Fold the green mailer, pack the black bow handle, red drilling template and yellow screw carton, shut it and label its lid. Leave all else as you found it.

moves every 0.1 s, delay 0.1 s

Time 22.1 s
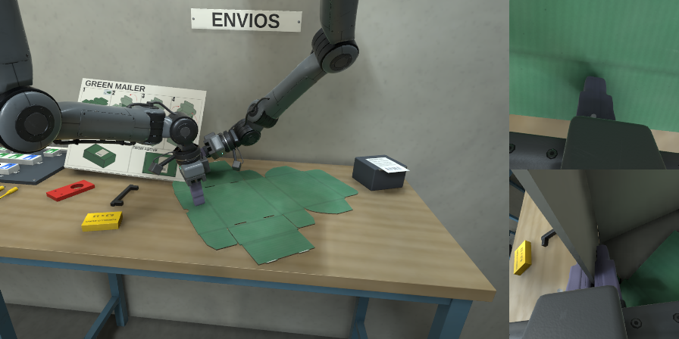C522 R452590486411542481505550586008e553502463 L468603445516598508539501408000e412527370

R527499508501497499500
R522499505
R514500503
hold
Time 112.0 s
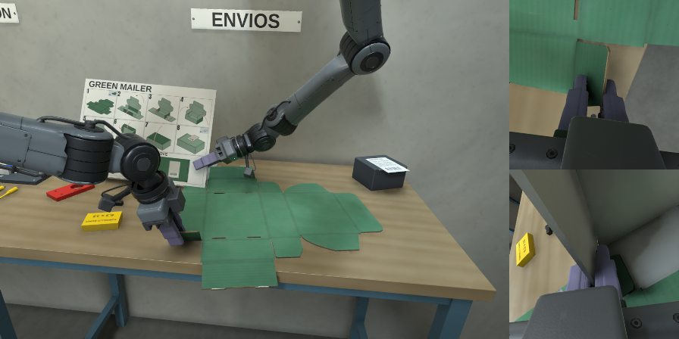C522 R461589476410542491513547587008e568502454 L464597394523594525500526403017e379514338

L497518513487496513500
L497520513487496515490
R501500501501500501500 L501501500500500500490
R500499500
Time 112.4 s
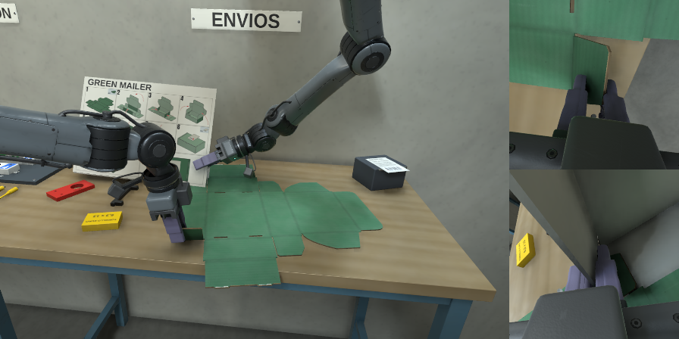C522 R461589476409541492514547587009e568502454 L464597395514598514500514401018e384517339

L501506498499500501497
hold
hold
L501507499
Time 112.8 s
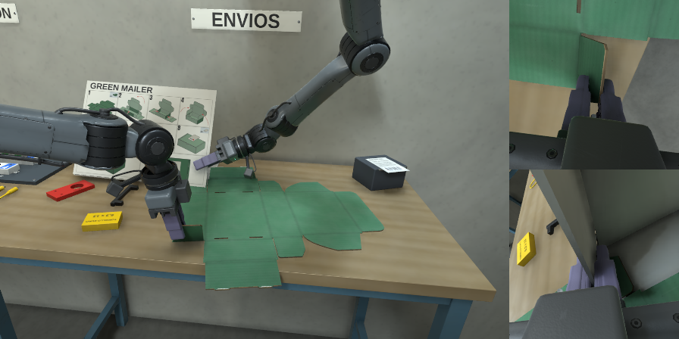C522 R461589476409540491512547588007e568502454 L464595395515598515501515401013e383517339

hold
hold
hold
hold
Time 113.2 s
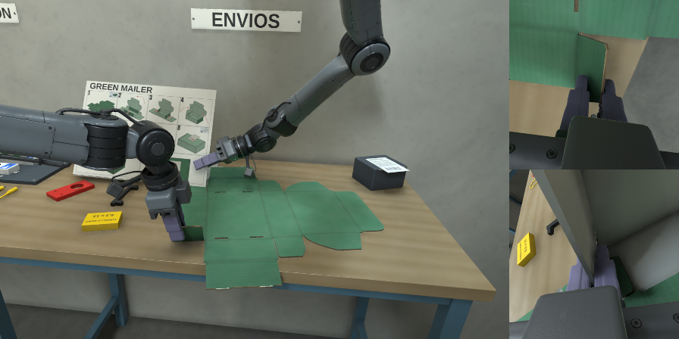C522 R461589476409540491512547588007e568502454 L464596395515598515500515401015e384517339

hold
hold
hold
hold
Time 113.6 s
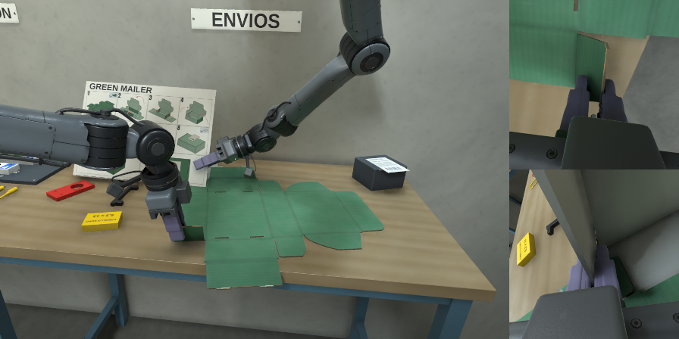C522 R461589476409540491512547588007e568502454 L464596395515598514500515401015e384517339

L501506500499500501508
L500506500499500501506
L501506500
hold
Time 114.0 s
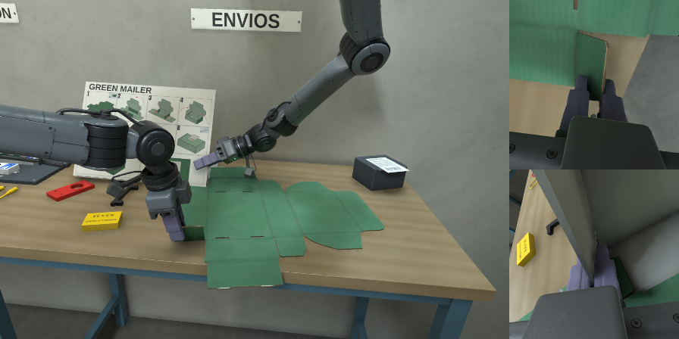C522 R461589476409540491512546588007e568502454 L464596395515598514500514401016e384517339

L501505501
hold
hold
hold
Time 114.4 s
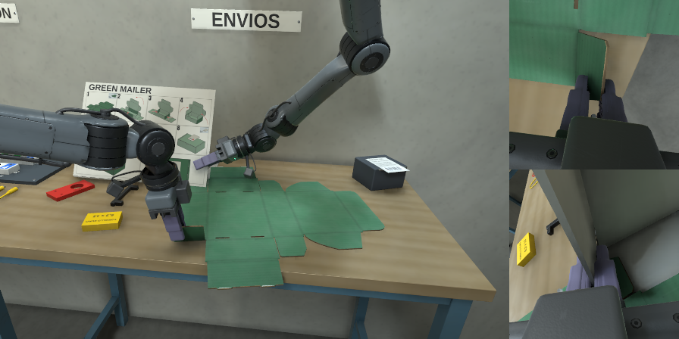C522 R461589476409540491512546588007e568502454 L464596395515598515501515401015e384517339

hold
hold
hold
hold
L505503503501495502500
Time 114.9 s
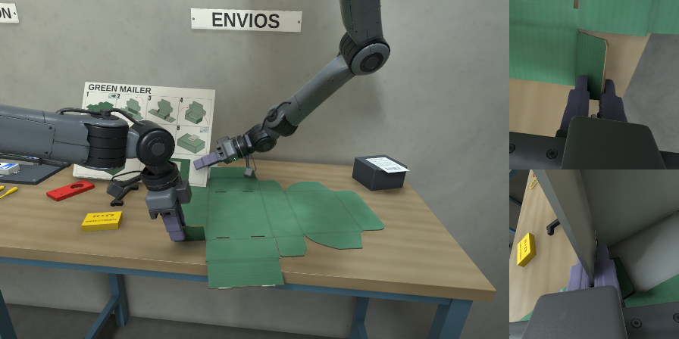C522 R461589476409540491512546588007e568502454 L464596395515598515500515401015e384517339

L509500506503490503500
L511497509502492506508
L511495511500496508500
L507497510499498507500
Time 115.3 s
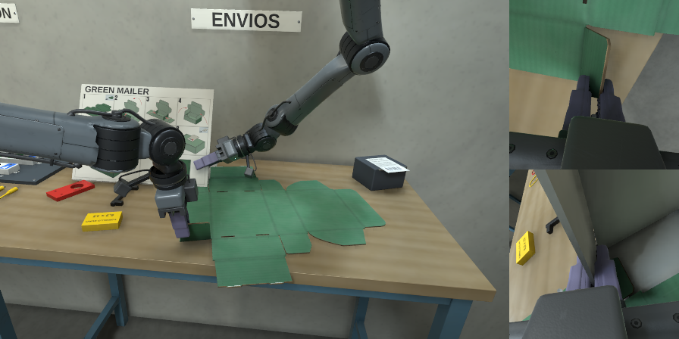C522 R461589476409541490511546588008e568502455 L467594397509598518509517402012e384519348

hold
hold
R500500500501500501500 L500500500500500500500
hold
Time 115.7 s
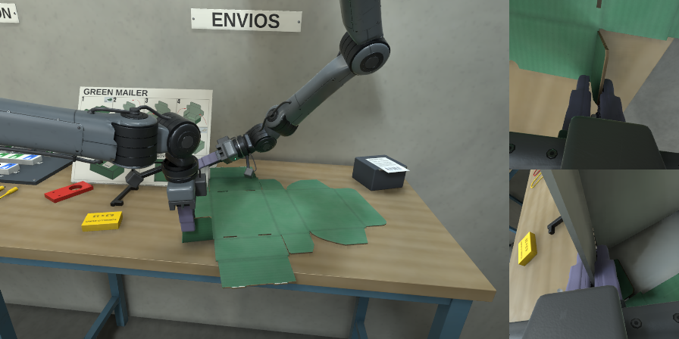C522 R461589476409540490511547588008e568502454 L469593399503598517510517402012e387521355

hold
hold
R500500501501501498500
hold
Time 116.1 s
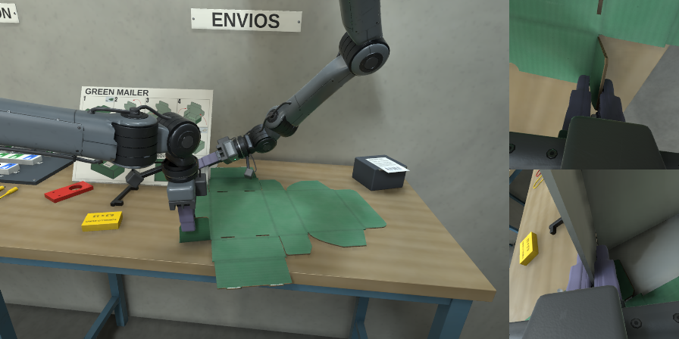C522 R461589476408539490510547588007e568502454 L469593399503598517510517402012e387521355

hold
R501501500500501498500
hold
hold
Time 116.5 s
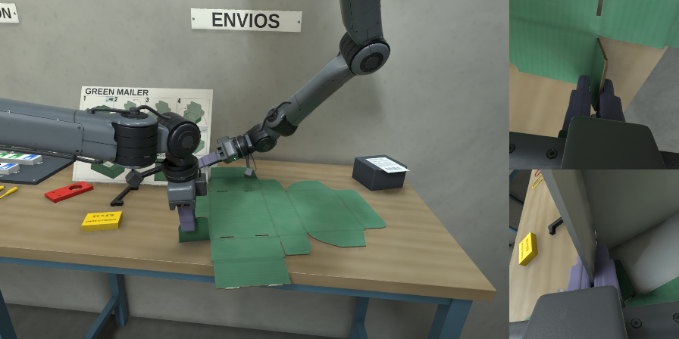C522 R461588476409540490511547588007e568502454 L469593399503598517510517402012e387521355

hold
hold
R500501501501501498500
hold
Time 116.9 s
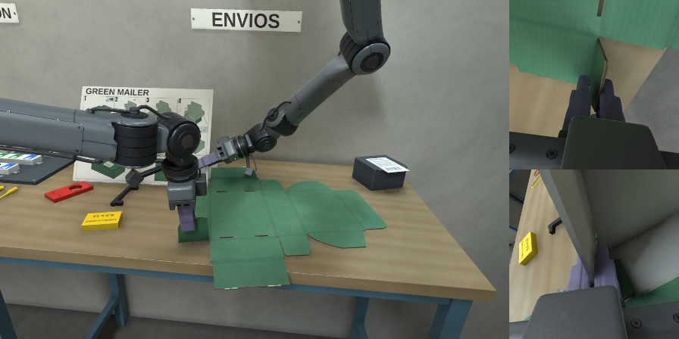C522 R461589476409540490511547588007e568502454 L469593399503598517510517402012e387521355

hold
R500500500
hold
hold
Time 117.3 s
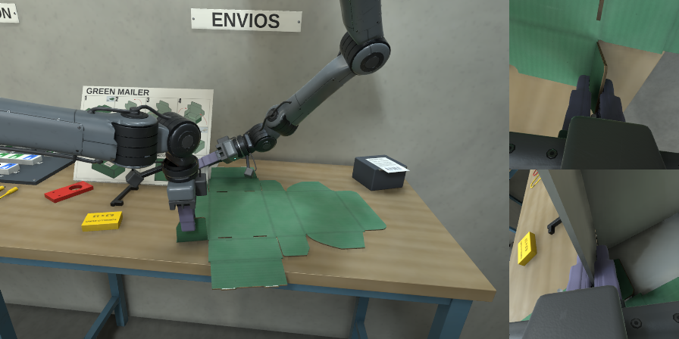C522 R461589476409540490511546588007e568502454 L469593399503598517510517402012e387521355

hold
hold
hold
hold
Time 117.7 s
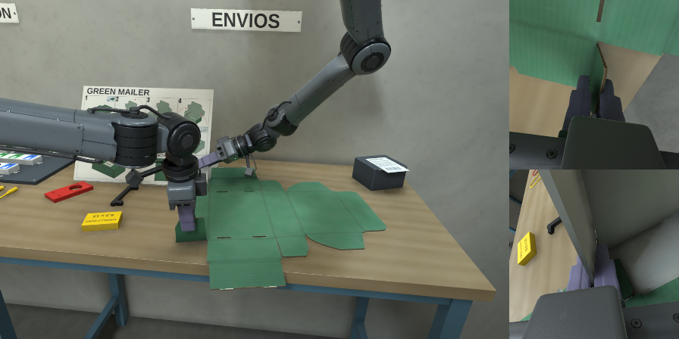C522 R461589476409541491512546588007e568502454 L469593399503598517510517402012e387521355

hold
hold
hold
hold
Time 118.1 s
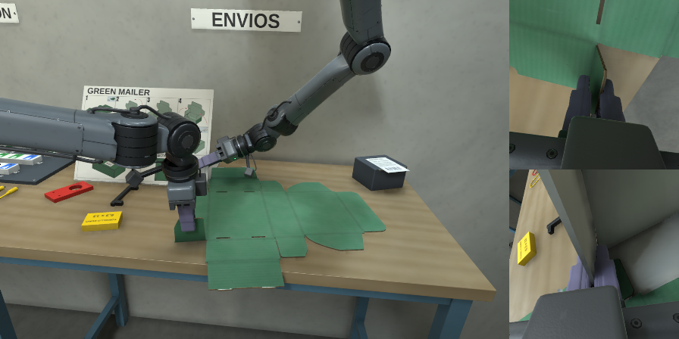C522 R461589476409541491512546588007e568502454 L469593399503598517510517402012e387521355

hold
hold
hold
hold
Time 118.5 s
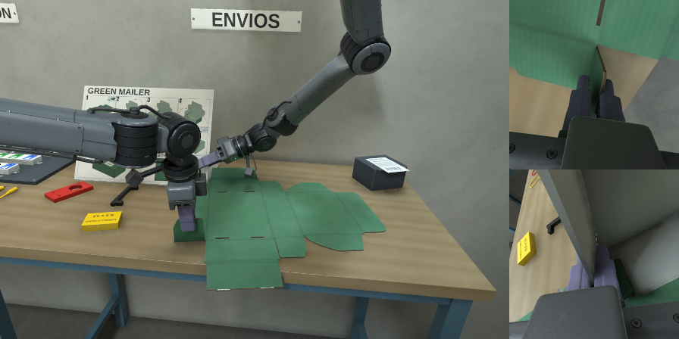C522 R461589476409541491512546588007e568502454 L469593399503598517510517402012e387521355

hold
hold
R500500500500500500500
hold
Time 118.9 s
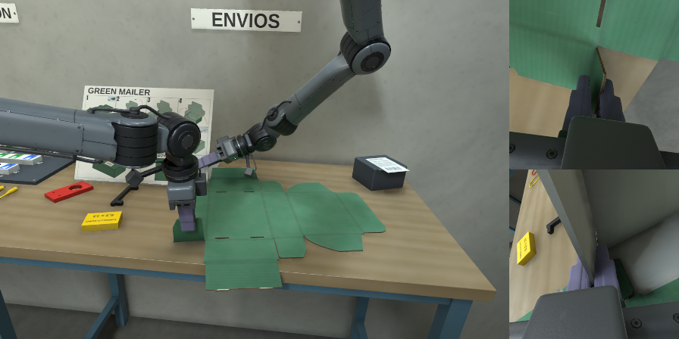C522 R461589476409541491512546588007e568502454 L469593399503598517510517402012e387521355

hold
hold
hold
hold
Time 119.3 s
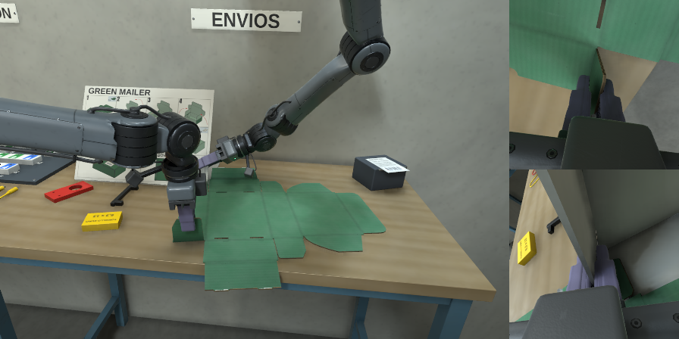C522 R461589476409541490512547588007e568502454 L469593399503598517510517402012e387521355

hold
hold
hold
L498496512500501503528
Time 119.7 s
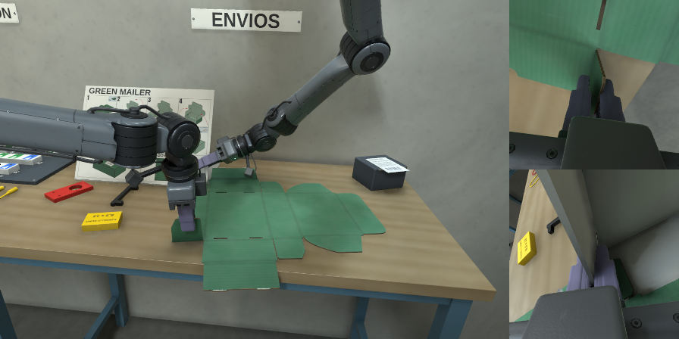C522 R461589476409541490512547588007e568502454 L469593399503598517510517402012e387521355

L497491522500502505500
L498493521
L499497513
L499500506
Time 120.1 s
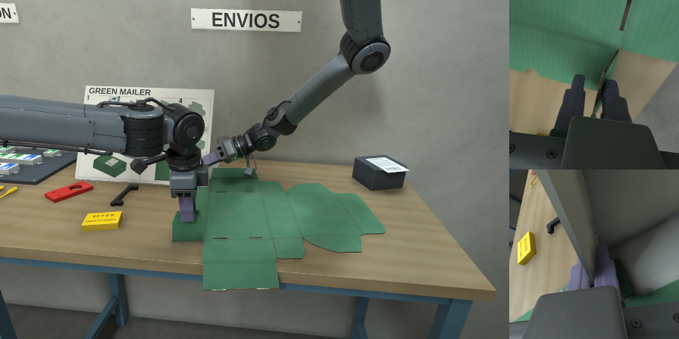C522 R461589476409541490512547588007e568502454 L467590406499599517507517402029e389522358

L500501502
L500502500
L500502500
hold
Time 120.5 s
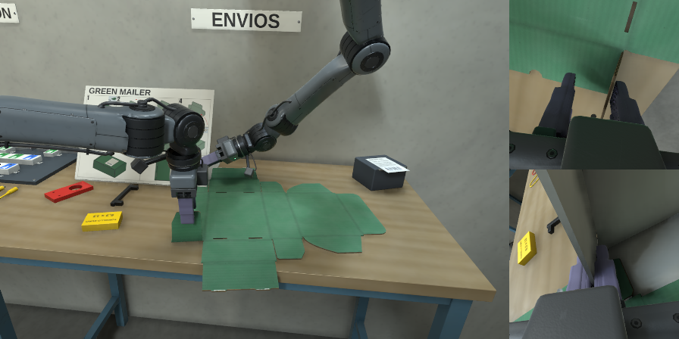C522 R461589476409541490512547588007e568502454 L467591407499599517507517402040e390522357

R500500500501500501500
hold
hold
L499506499
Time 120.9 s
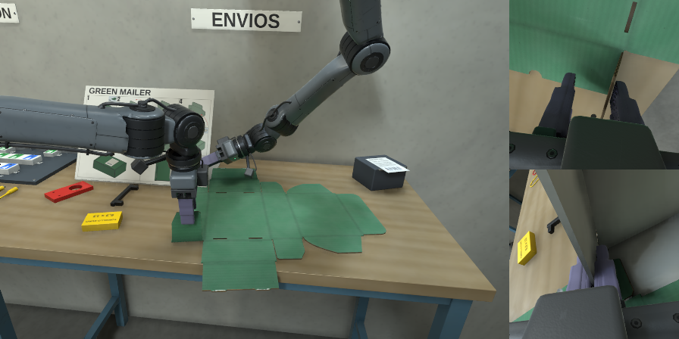C522 R461589476409541490512547588007e568502454 L467591407499599517507517402040e390522357

L499512498
L500515497
L501515497498500500500
L501515495494500500500
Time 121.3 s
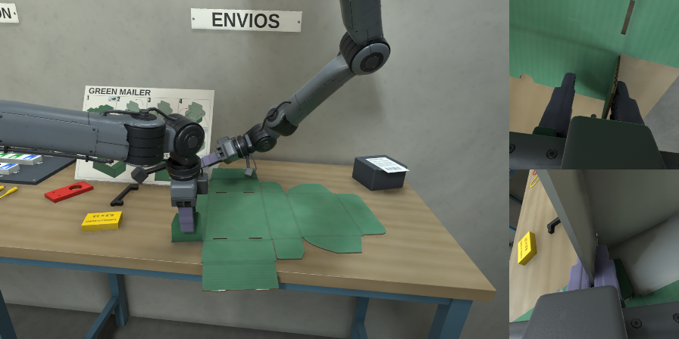C522 R461589476409541490511547588007e568502454 L467596406499599516507516402040e391522356

L501515493491500500500
L500513493490500500500
L500511493491500500500
L499506495495500500500
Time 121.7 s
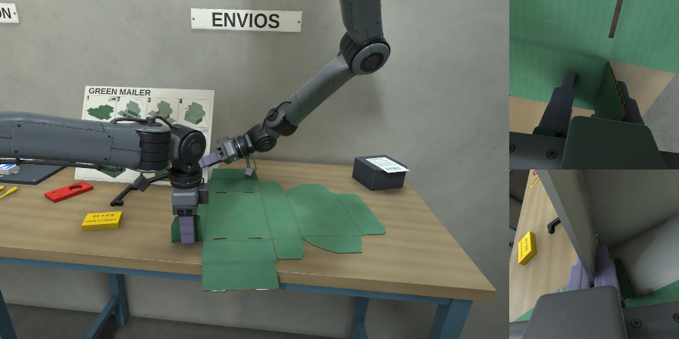C522 R461589476409540490511547588007e568502454 L468602403500600503507503400040e400524346

hold
hold
hold
L501501500500500500460
